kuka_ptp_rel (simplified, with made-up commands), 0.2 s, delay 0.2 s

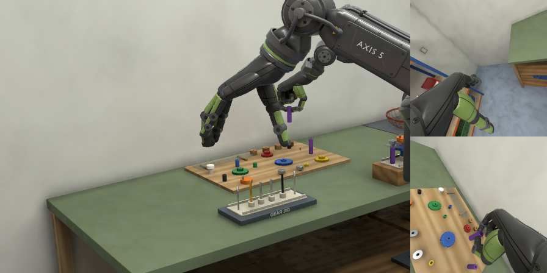R joints 95 87 -97 91 79 -50 17, 486 -543 1013, 6 -2 -100, 98 -17 6, 2, tips 18 34 106, 19 57 108, 6 44 65, -10 41 59, -22 41 53. L joints 60 112 -28 110 109 -81 9, 312 474 1225, 0 0 -100, -100 0 0, 96, tips 15 12 123, 21 -106 124, 4 -106 125, -13 -107 122, -28 -104 102. Torso joints 449. Base. Camera 6 1472 1517, 34 -90 -26, -94 -34 -6

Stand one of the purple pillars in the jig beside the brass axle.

R: PTP_REL {A1 -0.89, A2 -2.53, A3 1.06, A4 6.41, A5 -5.70, A6 -3.29, A7 10.17}
R: GRIP(0.0)
